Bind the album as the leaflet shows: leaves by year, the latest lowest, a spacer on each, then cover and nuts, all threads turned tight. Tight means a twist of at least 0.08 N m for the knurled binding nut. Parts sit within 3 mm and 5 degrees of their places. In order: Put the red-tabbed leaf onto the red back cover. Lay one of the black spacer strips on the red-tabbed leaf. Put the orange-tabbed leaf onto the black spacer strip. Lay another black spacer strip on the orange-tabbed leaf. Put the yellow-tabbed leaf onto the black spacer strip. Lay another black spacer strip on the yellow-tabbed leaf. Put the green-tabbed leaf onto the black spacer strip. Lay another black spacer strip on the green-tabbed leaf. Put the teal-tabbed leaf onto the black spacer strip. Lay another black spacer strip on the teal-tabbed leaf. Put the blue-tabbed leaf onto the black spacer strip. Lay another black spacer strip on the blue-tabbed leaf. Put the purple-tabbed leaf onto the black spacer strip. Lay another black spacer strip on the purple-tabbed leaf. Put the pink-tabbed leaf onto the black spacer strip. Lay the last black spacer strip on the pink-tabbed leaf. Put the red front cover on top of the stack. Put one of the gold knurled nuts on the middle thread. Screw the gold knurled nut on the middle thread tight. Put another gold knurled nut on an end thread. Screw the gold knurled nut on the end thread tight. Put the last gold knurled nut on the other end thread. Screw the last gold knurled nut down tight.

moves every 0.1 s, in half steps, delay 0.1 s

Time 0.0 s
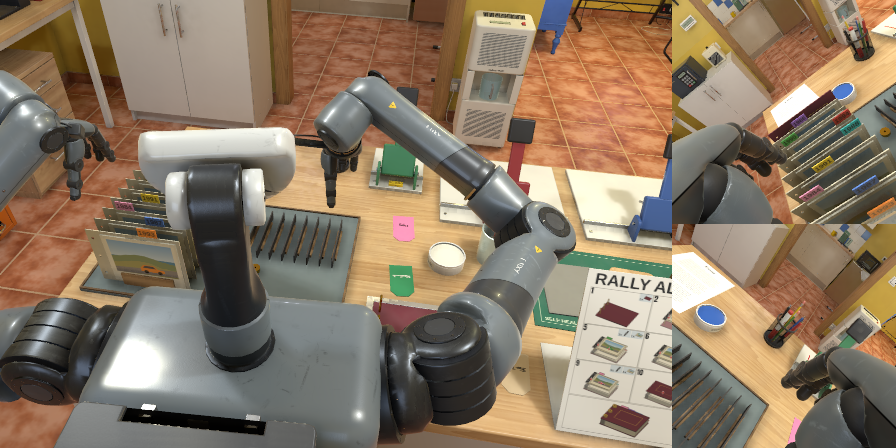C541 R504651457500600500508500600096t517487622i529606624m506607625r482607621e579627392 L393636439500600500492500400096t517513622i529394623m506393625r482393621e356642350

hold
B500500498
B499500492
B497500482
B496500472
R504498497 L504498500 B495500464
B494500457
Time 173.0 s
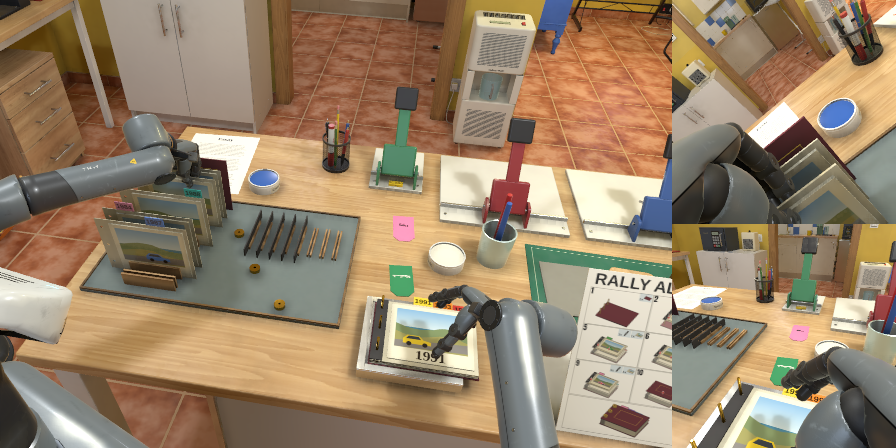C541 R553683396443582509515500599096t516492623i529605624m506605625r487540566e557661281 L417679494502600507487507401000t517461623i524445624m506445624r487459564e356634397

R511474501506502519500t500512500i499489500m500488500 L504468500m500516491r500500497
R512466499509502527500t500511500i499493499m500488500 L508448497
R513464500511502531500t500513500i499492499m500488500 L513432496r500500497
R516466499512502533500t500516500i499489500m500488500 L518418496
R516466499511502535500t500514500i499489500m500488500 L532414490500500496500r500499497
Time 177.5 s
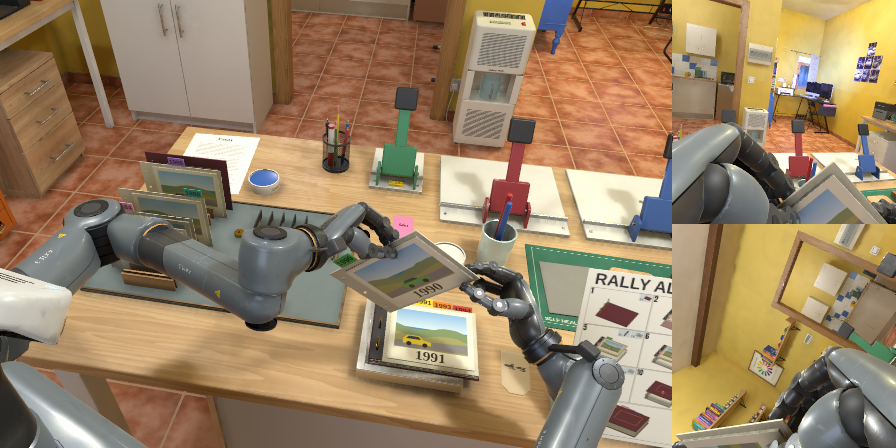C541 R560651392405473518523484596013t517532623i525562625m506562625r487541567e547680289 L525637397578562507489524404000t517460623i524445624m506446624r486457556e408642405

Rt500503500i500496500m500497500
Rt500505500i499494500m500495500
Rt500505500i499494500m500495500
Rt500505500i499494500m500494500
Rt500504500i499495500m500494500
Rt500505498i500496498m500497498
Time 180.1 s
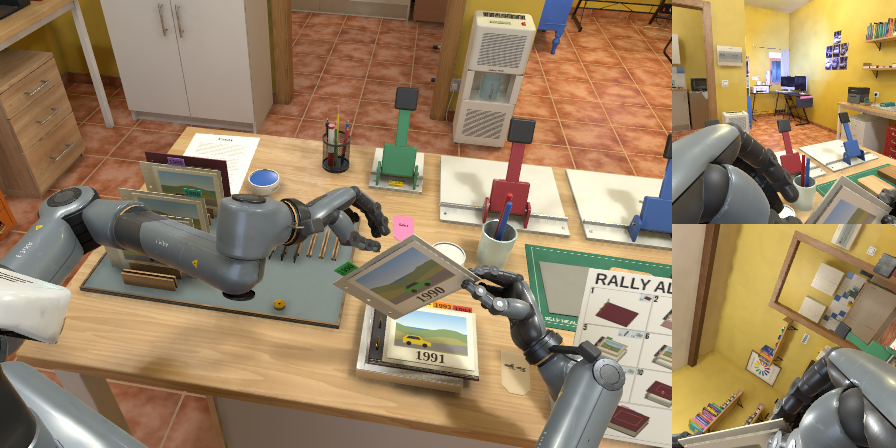C541 R561651392406473520524486596000t517539623i524554624m506554624r486543557e547680288 L519632399570572498469528409012t516467623i525439625m506439625r487460562e400638407

R520522474473508509500 L505500512513528523500
R523524469469508509500 L507502513514530521500t500501501
R523522469467508508500 L507504513512530520500
R519520472466510509500 L507506513512530520500
R516520472466512509500 L505506512515528519500
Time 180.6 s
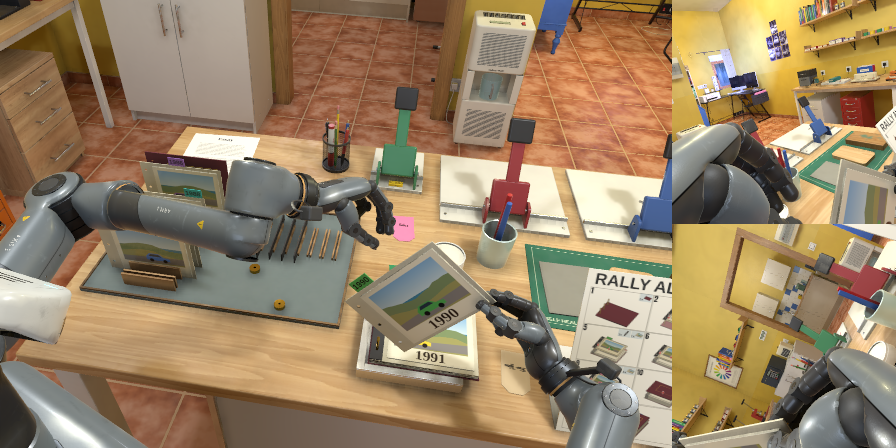C541 R567657385410473534531514594000t517539623i524554624m506554624r486543557e550676274 L520633401553584490440529426013t516468624i525438625m506439625r487459566e397631407

R515518472467512508500 L503506511516530517500e501476498
R514516473467512508500 L503506513514530516500e504476497
R510516476469514509500 L503506513515530514500e501482498
R508514480469514509500 L503508513516532513500
R506510480469516509500 L503508513516532513500
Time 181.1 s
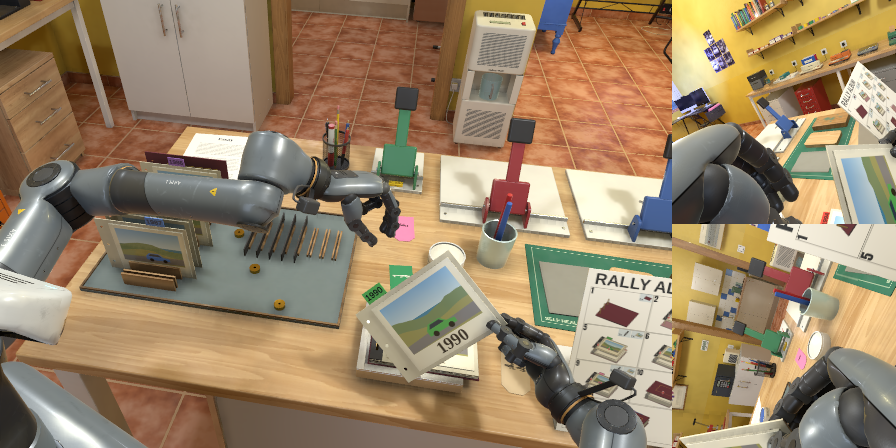C541 R571662379416479551539542582000t517539623i524554624m506554624r486543557e552667258 L521635404538592490419528448013t516468624i525438625m506439625r487459566e397625407

R502508483469518509500e508426454 L500508513516532513500
R501506485470518507500 L500508513517532511500
R501506485470518507500 L500508513517532511500
R498506486470518507500 L502514514517532511500
R497504487470520507500 L502518514518532509500
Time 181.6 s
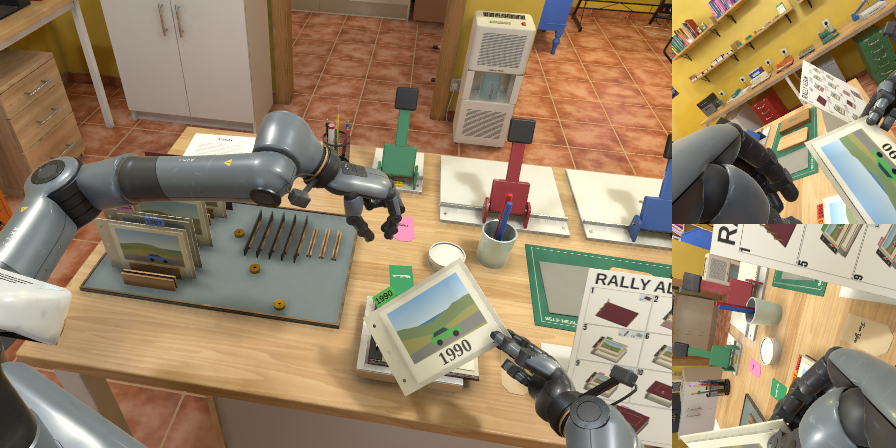C541 R572665375429492570547568556000t517539623i524554624m506554624r486543557e554647247 L521638408525597496405524482013t516468624i525438625m506439625r487459566e400623406

R497504492471520508500 L503522515520532510500
R496506495473520509500 L504524518520532510500
R496510498472522510500e492422512 L506530519520532510500
R496512503473522513500 L506534519520530510500
R497514510477522518500 L507538522520530510500
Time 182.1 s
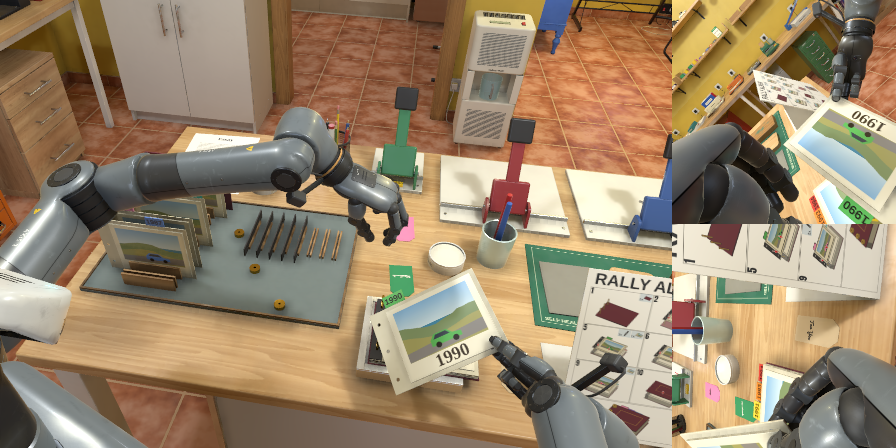C541 R572668374444507583549583526000t517539623i524554624m506554624r486543557e552623246 L522645413517598507402516516013t516468624i525438625m506439625r487459566e406625406

R498516517483524520500 L509542522521530511500
R498522526488526523500 L510546523521530511500
R498526535492526525500 L510548523521530511500
R497534541495524527500 L510550523522528509500
R497538541499522524500 L510548523520526508500
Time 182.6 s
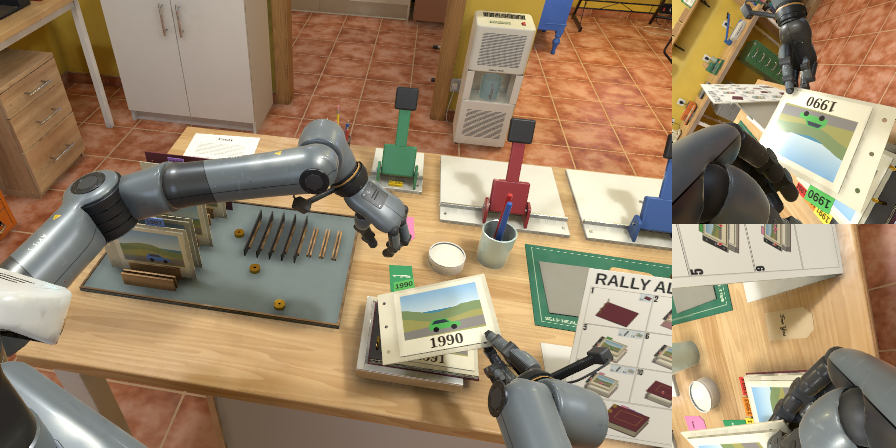C541 R572674381462508592534594506000t517539623i524554624m506554624r486543557e554626250 L525657420512597523410501544013t516468624i525438625m506439625r487459566e414628404

R498540530500518518500 L509538518514520507500
R498536517501512512500 L505524512509512505500
R499526506501506507500 L500510504506506501500
R499514502
L498498499500500500500
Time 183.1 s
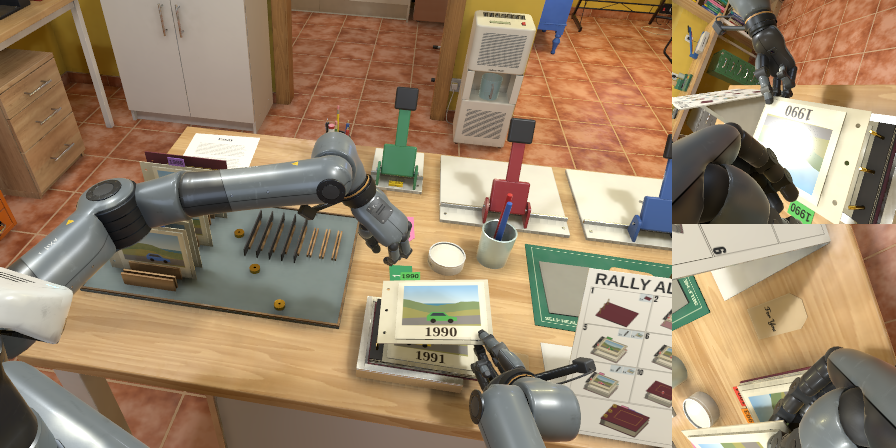C541 R572683387472504596522598502000t517539623i524554624m506554624r486543557e557638254 L526665424512594531417492555013t516468624i525438625m506439625r487459566e419630403

R500502500 L500498500
hold
hold
R496502500499502502500
R491508500495502504500
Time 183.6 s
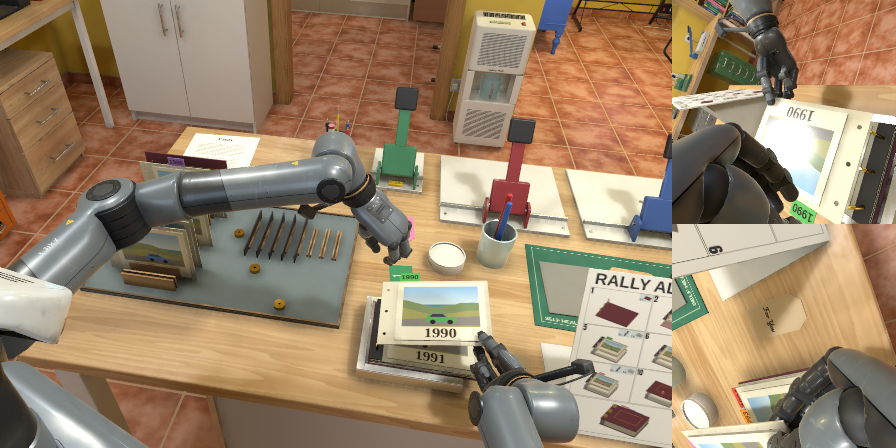C541 R572683387472504596522598502000t517539623i524554624m506554624r486543557e557639255 L526665424512594531417492555013t516468624i525438625m506439625r487459566e419630403

R489510499495502504500
R491512500496502503500
R496514500
R497514501
R500514500
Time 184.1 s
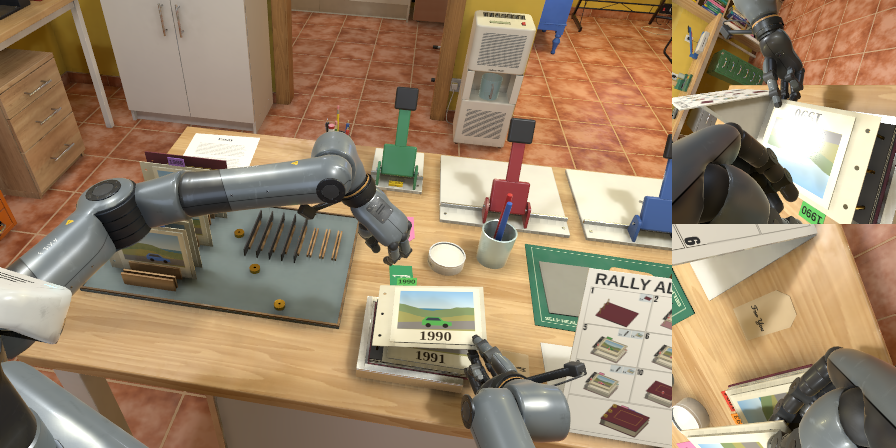C541 R570687387473507596520598499000t517539623i524554624m506554624r486543557e557640255 L526665424512594531417492555013t516468624i525438625m506439625r487459566e419630403

R500514500
R500514500
R500514500
R501508498
hold
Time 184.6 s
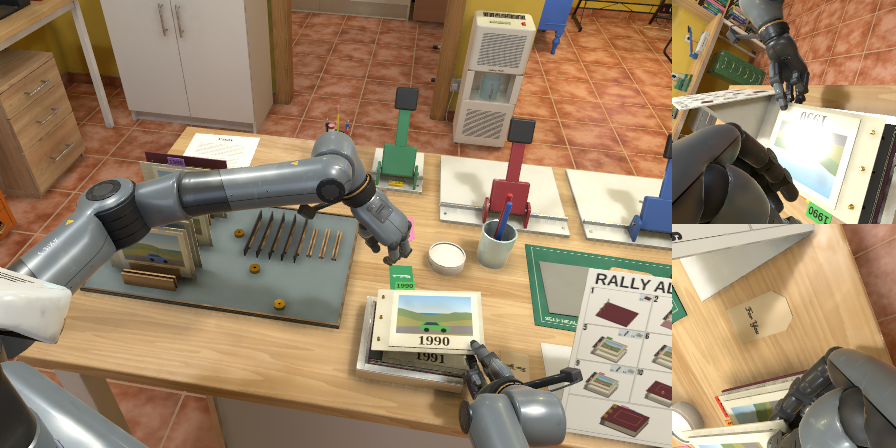C541 R570691387473507596519598499000t517539623i524554624m506554624r486543557e557643256 L526665424512594531417492555013t516468624i525438625m506439625r487459566e419630403

hold
hold
R499502502500500496500 L491506509500496500500
R497504501498500490500 L479514519499490497500
R496504500498500486500 L459528535498484495500
R494502499498500486500t504523490i499486494m500491495 L441538549496478494500e433518517
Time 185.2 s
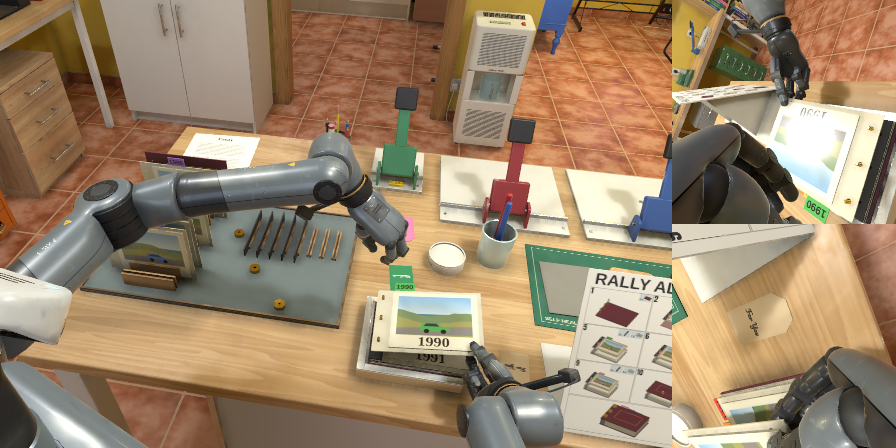C541 R570691387474508596523597498000t517539623i524554624m506554624r486543557e557643256 L524666426511594531415493552013t516468624i525438625m506439625r487459566e416631404

R493498501t501508497i500495498m500497498 L433546556496476491500e423518514
Rt500499500i500501500m500501500 L435550557498476490500
R500494500t500499500i500501500m500501500 L436552555500476491500
R500496500t500499500i500502500m500502500 L434552554501480489500
R500502500492502503500t500499500i500502500m500502500 L430548554500484491500
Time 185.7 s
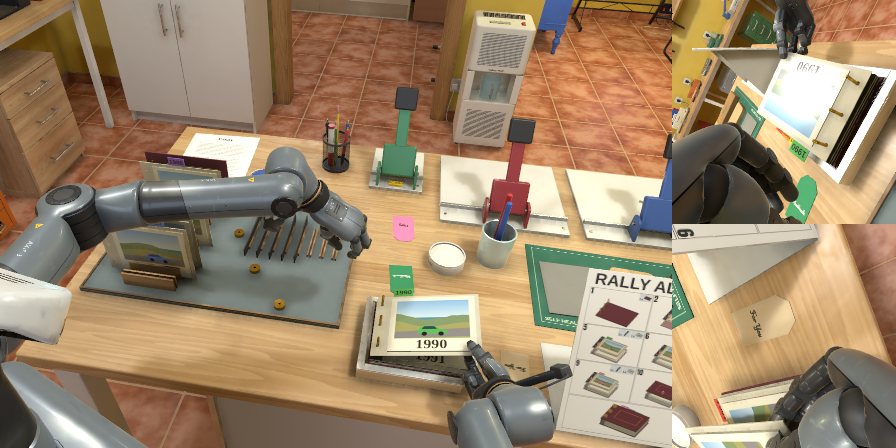C541 R569691387474511596529596497003t517536623i524556625m506555624r486543557e557643255 L507679440511594532405500532013t516468624i525438625m506439625r487459566e397637407

R501510498481504506500t500496500i500504500m500504500 L427544555499484493500
R502520496472504510500t500497500 L426544556498486495500
R502524492469504511500 L426544556497488496500
R498522483478504507500 L434546554497488496500e462510492
R496520473487502503500i500499500 L441546549497490496500
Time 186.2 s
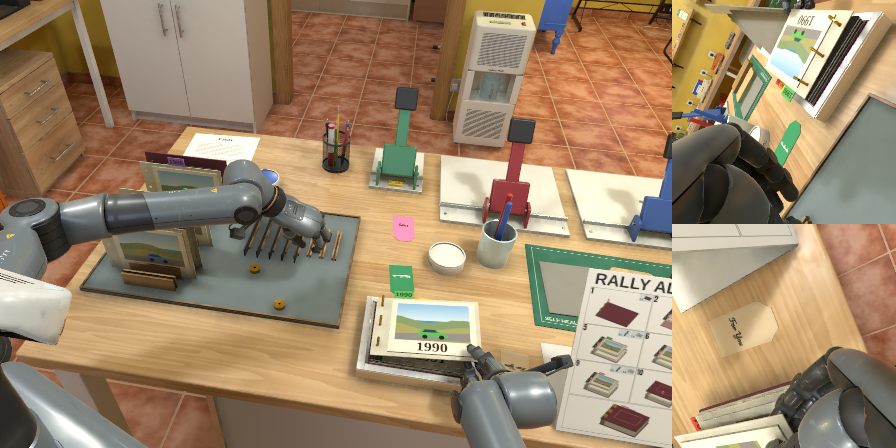C541 R570695386476526594522595479011t517533623i525561625m506560624r486543557e558644259 L487691455512594533402507518013t516468624i525438625m506439625r487459566e381644405

R495514470 L462540534497494496500
R496504473497500501500 L483530520
R497492476 L498516508
R498478477i500501499r500499504
R498450479502496496500t500499500m500501500r500498506
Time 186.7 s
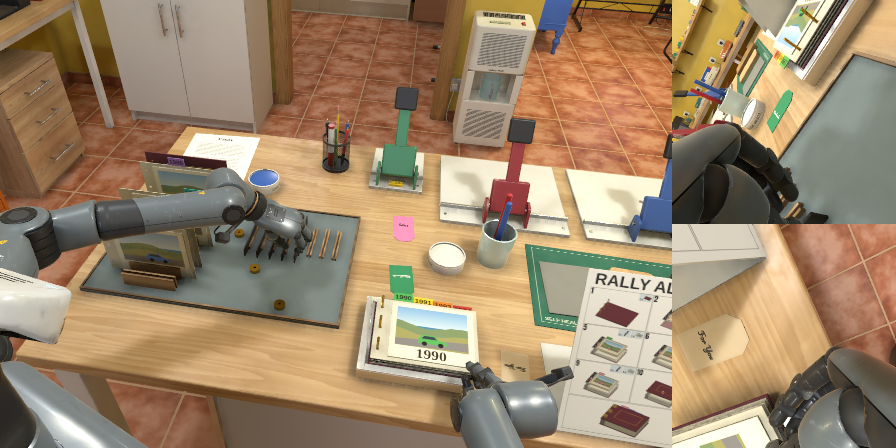C541 R569698379477531592520594473010t517533623i525560625m506560624r486543557e558639256 L479700463513594532401509513013t516468624i525438625m506439625r487459566e377647404

R498430483504488493500i500501500r500498507 L498498499
R498446495507478490500r500499505
R502472505509470487500r500500504
R506490510510468485500
R505496512512468486500t500500501
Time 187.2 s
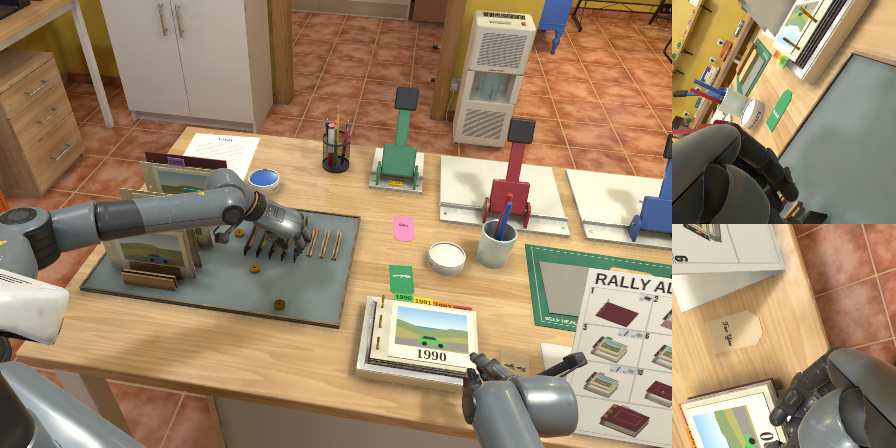C541 R568685377466529589531593481012t517532623i525561625m506561624r487540565e556629252 L478700463513594532401509513013t516468624i525438625m506439625r487459566e377647404

R503500511512468486500
R503502511511468483500
R503502513511468483500
R503502513511468483500e506524514
R503500511512468481500
